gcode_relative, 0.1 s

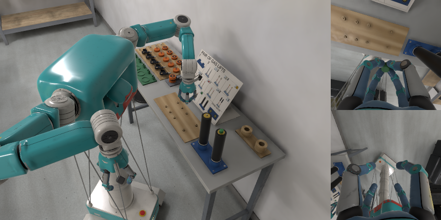R 308 -402 437, 0 0 -100, -100 8 0, 62, tips 0 -38 123, 38 0 123, 0 38 123, -38 0 123. L 359 261 215, 0 0 -100, 97 24 0, 13, tips 0 12 122, 13 0 123, 0 -14 122, -13 0 122. Base. Camera 592 -782 1120, -24 70 -67, 95 31 -1

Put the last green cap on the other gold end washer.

T1 G91 G1 X0.0 Y0.0 Z0.0 A0.0 B0.0 C0.0 S62.2
T2 G91 G1 X15.9 Y-14.0 Z10.5 A0.0 B0.0 C0.0 S0.0
